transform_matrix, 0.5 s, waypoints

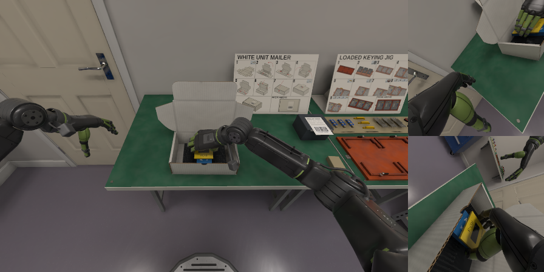R 519 -1 55, 43 0 -90, 1 100 0, 68, tips 15 8 124, 22 90 126, 4 92 125, -13 87 121, -27 89 109. L 484 365 144, -2 1 -100, -91 42 2, 96, tips 15 12 123, 21 -106 124, 4 -106 125, -13 -107 121, -28 -103 103. Base. Head 0 47. Camera 103 2 585, 68 0 -73, 0 -100 0
right matrix: -0.904 0.007 0.428 0.519 0.007 1.000 0.000 -0.001 -0.428 0.003 -0.904 0.055; gripper: 0.068; thumb: 0.015 0.008 0.124; index: 0.022 0.090 0.126; middle: 0.004 0.092 0.125; ring: -0.013 0.087 0.121; little: -0.027 0.089 0.109
left matrix: -0.421 -0.907 -0.019 0.484 -0.907 0.421 0.011 0.365 -0.002 0.022 -1.000 0.144; gripper: 0.096; thumb: 0.015 0.012 0.123; index: 0.021 -0.106 0.124; middle: 0.004 -0.106 0.125; ring: -0.013 -0.107 0.121; little: -0.028 -0.103 0.103
base: 0.000 0.000 0.000
head: -0.001 0.819

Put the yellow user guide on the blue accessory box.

right matrix: -0.904 0.007 0.427 0.519 0.008 1.000 0.000 -0.001 -0.427 0.004 -0.904 0.055; gripper: 0.074; thumb: 0.015 0.005 0.124; index: 0.022 0.094 0.126; middle: 0.004 0.095 0.125; ring: -0.013 0.090 0.121; little: -0.027 0.092 0.108
left matrix: -0.421 -0.907 -0.019 0.484 -0.907 0.421 0.012 0.366 -0.003 0.023 -1.000 0.144; little: -0.028 -0.105 0.102
